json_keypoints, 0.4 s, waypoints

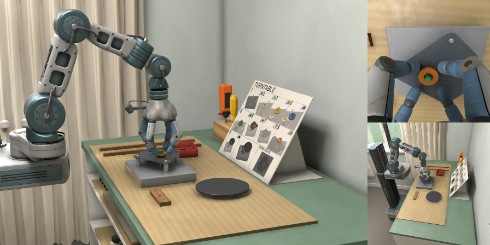R 446 -158 107, 0 0 -100, 71 70 0, 50, tips 0 -34 157, 35 0 157, 0 35 157, -35 0 157. Base. Camera -41 -1891 578, 30 93 -21, 95 -32 -2
{"arm": {"points": [446.1, -157.8, 226.8, 421.3, -182.3, 106.7, 471.2, -133.3, 106.8], "thumb": [0.0, -34.3, 157.3], "index": [34.6, 0.0, 157.4], "middle": [0.0, 34.6, 157.4], "ring": [-34.6, 0.0, 157.3]}, "base": [0.0, 0.0, 0.000]}

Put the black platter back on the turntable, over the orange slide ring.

{"arm": {"points": [455.0, -170.7, 257.3, 415.7, -209.4, 137.3, 494.4, -132.1, 137.3], "thumb": [0.0, -58.5, 157.3], "index": [58.7, 0.0, 157.5], "middle": [0.0, 58.7, 157.4], "ring": [-58.7, 0.0, 157.3]}, "base": [0.2, 0.0, 0.000]}
